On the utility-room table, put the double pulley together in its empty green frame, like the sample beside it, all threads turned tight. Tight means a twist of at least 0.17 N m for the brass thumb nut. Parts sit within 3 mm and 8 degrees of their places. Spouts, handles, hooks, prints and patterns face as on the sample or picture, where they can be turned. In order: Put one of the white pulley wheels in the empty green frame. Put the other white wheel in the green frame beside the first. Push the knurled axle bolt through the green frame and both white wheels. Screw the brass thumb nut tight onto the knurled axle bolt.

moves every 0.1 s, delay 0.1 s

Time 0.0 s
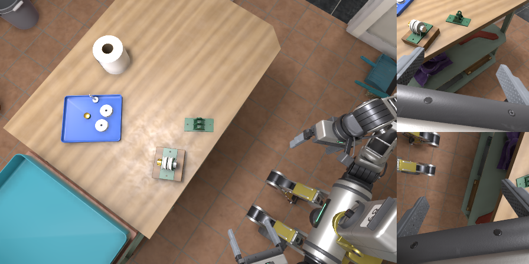C578 R586688274476595480403478513110e655678301 L540702217473549583596521519110e533730131

hold
R500498500 L500498500
R500494500e500494500 L500494500e500494500
R500488500e501487501 L500488500e500488499
R500483500e501482501 L500482500e500482499
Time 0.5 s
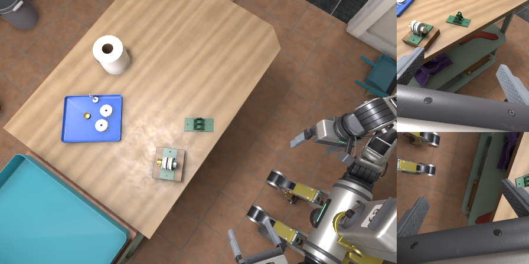C578 R586686274476595480403478513110e654677301 L540700217473549583596521519110e533729131

R500478500e499479499 L500478500e500479501
R500474500e498478497 L500474500e499476503
R500476500e498479498 L500476500e499477502
R500479500e500480500 L500480500e500480501
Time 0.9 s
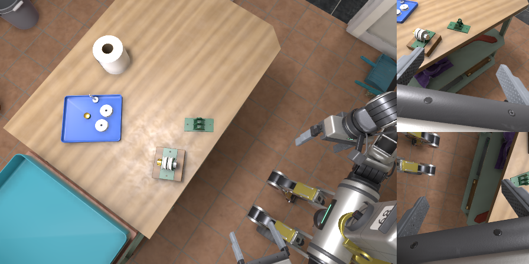C578 R586675274476595480403478513110e654668300 L540689217473549583596521519110e533719132

R500480500e500480500 L500481500e500480500
R500480500e500480500 L500480500e500480500
R500481500e501480501 L500481500e500481499
R500480500e500479500 L500479500e500479500
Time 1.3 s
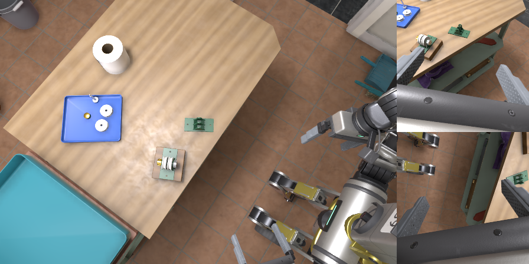C578 R586666274476595480403478513110e654659300 L540680217473549583596521519110e533710132

R500481500e500480500 L500480500e500480500
R500481500e500481500 L500481500e500481500
R500481500e500481500 L500481500e500481500
R500481500e500481500 L500481500e500481499
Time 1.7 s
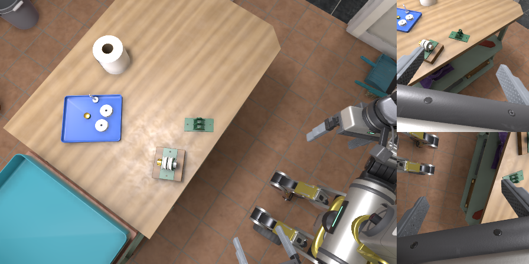C578 R586658274476595480403478513110e654650300 L540672217473549583596521519110e533702132

R500481500e500481500 L500481500e500481500
R500481500e500481500 L500481500e500481500
R500481500e500481500 L500481500e500481500
R500482500e501481501 L500483500e500482499
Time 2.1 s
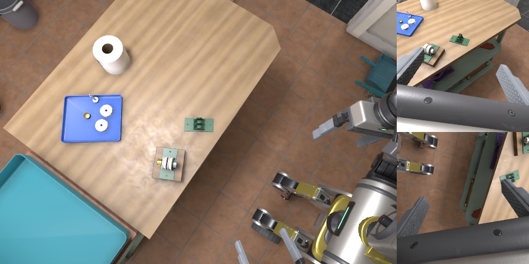C578 R586649274476595480403478513110e654642300 L540663217473549583596521519110e533693132

R500486500e503482503 L500487500e502484496
R500493500e503488503 L500492500e502490496
hold
L500500500
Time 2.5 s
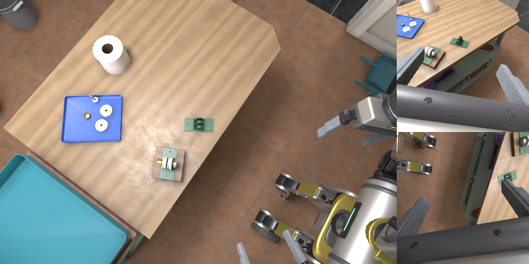C578 R586644273476595480403478513110e655635301 L540658217473549583596521519110e533686131

hold
hold
hold
B506500503
B516500508
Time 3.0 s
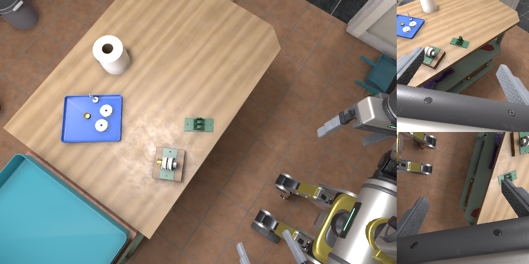C578 R586644274476595480403478513110e655635301 L540658217473549583596521519110e533687131

B529500514
B540501519
B549501524
R498500500 B556501527
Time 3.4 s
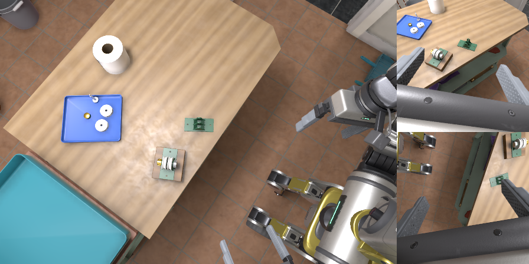C578 R571644278477595479403478508110e641635307 L528658220469549581595521524110e527687133

L499500500 B561502530
B564502531
B563502531
B560502529
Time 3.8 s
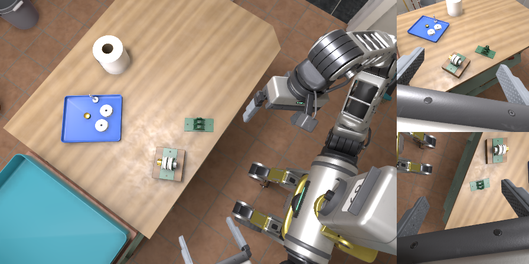C578 R540644285479595477402478499110e609635320 L503658223462549578592521532110e511687136

B554501526
B547501523
B538501519
B527500513
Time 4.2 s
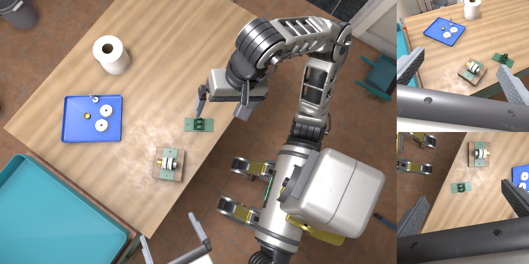C578 R514644289481595475403478491110e579635330 L482658224456550575590521539110e496687138

B514500507
B504500500
B499500490
B499500478
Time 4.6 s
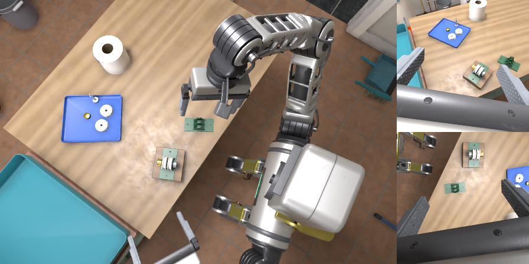C578 R509644290481595475403478490110e569635332 L477658224455549574589521541110e491687139

R500500501 B500500466
R500500502 L499500502 B500500455
R501500501 B500500445
B501500437
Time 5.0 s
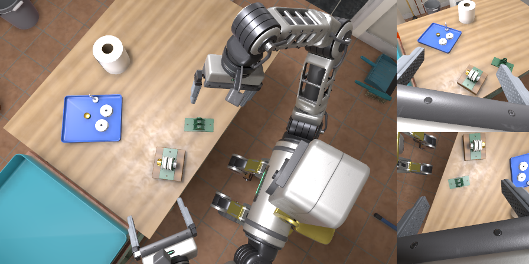C578 R516644297479595478402478501110e579635332 L477658236464549579593521530110e482686147

B501500432
B500500428
B500500425
R501500500 L501500500 B500500424
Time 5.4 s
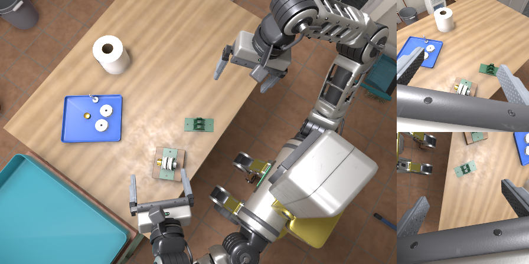C578 R530644309474595483405478522110e599635330 L479658257481549585597521510110e466686169

B500500426
B500500430
B500500436
B500500444
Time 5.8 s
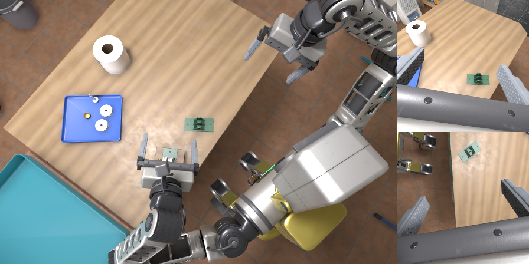C578 R547644317471595489412478543110e619635322 L486658278500549587597521488110e453686195

B500500453
B500500463
B500500475
B500500487
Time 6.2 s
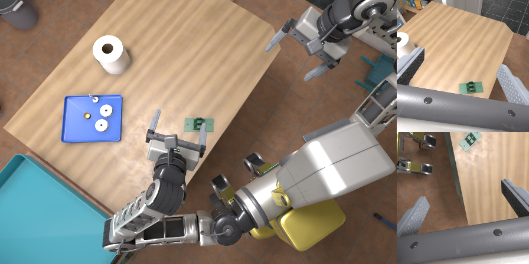C578 R558644320470595493419478554110e631635315 L492658290512550586595521475110e448686214

R498500499 L499500498
hold
hold
hold
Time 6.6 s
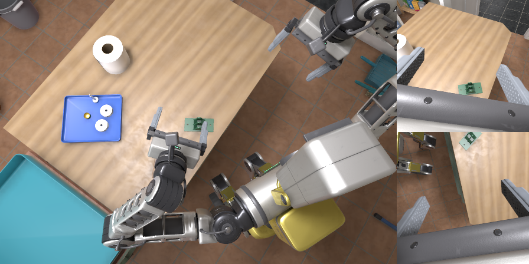C578 R559644320470595493419478555110e633635314 L493658290513549586594521474110e448687217

R501500501
hold
hold
hold
L491501509499497499460
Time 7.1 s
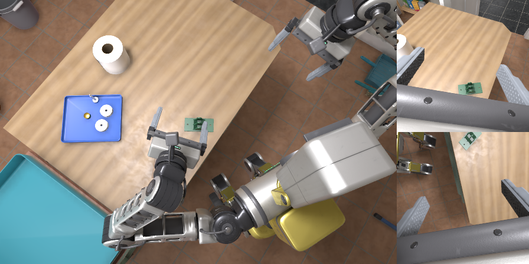C578 R559644320470595493419478555110e633635314 L493658291513549586594521474110e448687217

L480503519498495498460
L470507527497492497460
L462509532497490497500
L458513532497489497500
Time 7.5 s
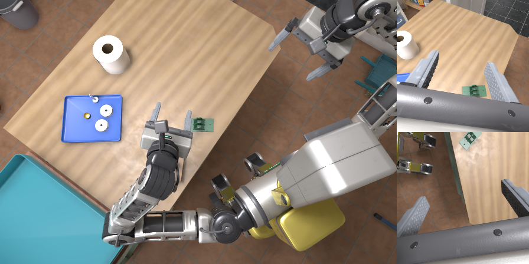C578 R559644320470595493419478555110e633635314 L485660298508552585596517480065e448687219

L456519529497488497500
L456525523497488497500
L456530518498488496500
L457535512498488497500
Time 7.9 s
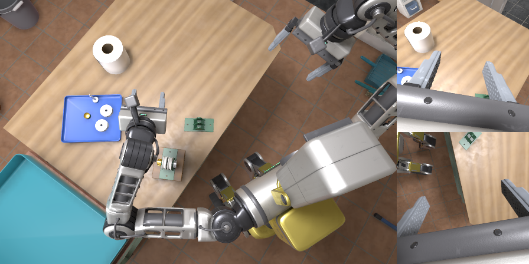C578 R559644320470595493419478555110e633635314 L466668311497556583599512496064e447691222

L459538507498489497500
L461539502499490497500
L462541499499490498500
L464543496499490498500
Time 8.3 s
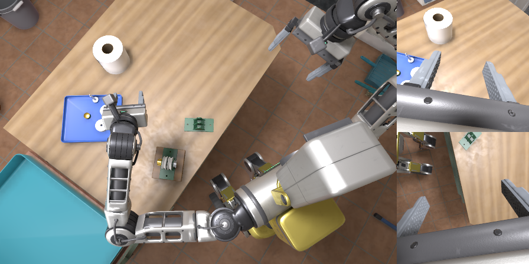C578 R559644320470595493419478555110e633635314 L448684314486558580599507512064e447698215

L466544494499491498500
L468544492499492498500
L469545490499492498500
L471545487500492498500
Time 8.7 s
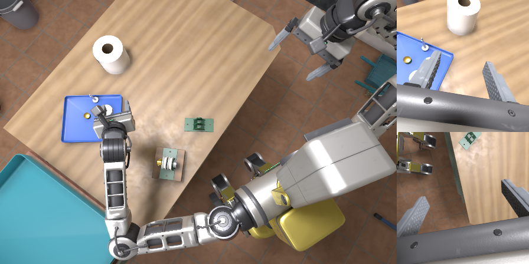C578 R559644320470595493419478555110e633635314 L433704312477560576597504526064e448702205

L471545486500493499500
L472545485500493499500
L472545485500493499500
L474544485500493499500
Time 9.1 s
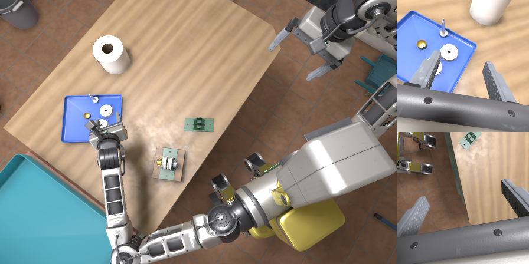C578 R559644320470595493419478555110e633635314 L420724306470561573593502537064e451703197

L476541486500494499500
L481534488499495499500
L487524491500496499500
L494512495
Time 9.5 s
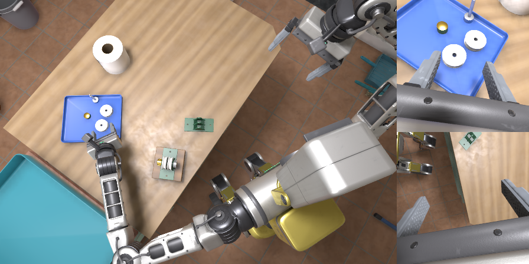C578 R559644320470595493419478555110e633635314 L409742300465562570589501545064e452704193

L497503498
hold
hold
hold
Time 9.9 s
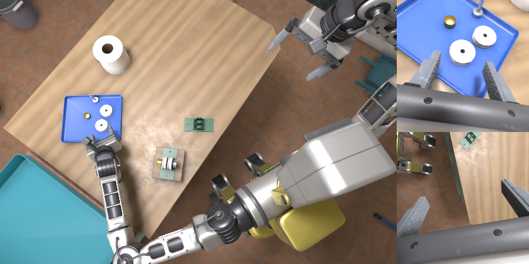C578 R559644320470595493419478555110e633635314 L407745299464562570589500546064e452705193

hold
L501500501
hold
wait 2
L496508508
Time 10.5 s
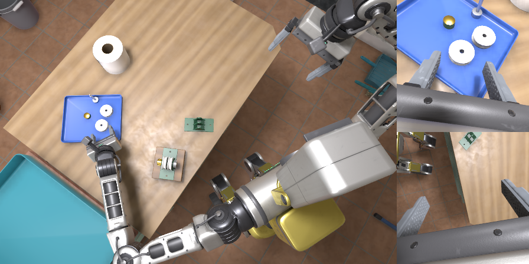C578 R559644320470595493419478555110e633635314 L408745299464562570589500546064e452705193

L492516516e495510518
L490520519499500500500e495512522
L491517517
L493515513
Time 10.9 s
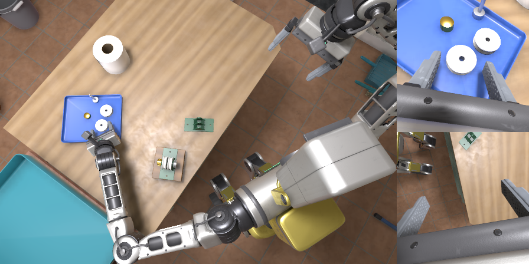C578 R559644320470595493419478555110e633635314 L404751306464562569589500546064e451709200

L495510509
L497505505
hold
hold
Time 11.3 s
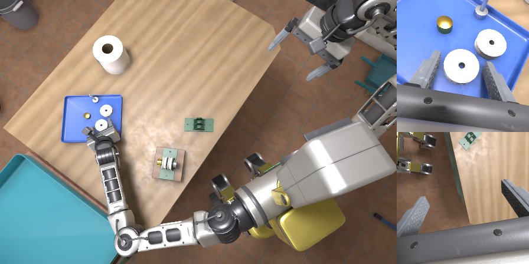C578 R559644320470595493419478555110e633635314 L402755309464562569589500546064e450712205

hold
hold
hold
L499500499
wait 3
L500500500500500500460
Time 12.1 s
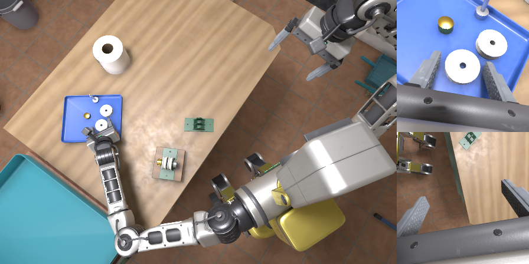C578 R559644320470595493419478555110e633635314 L402755309464562569589500546064e450712205

L500500500500500500460
L500500500500500500460
L500500500500500500490
L501493499500500500490
L502482498500501500490
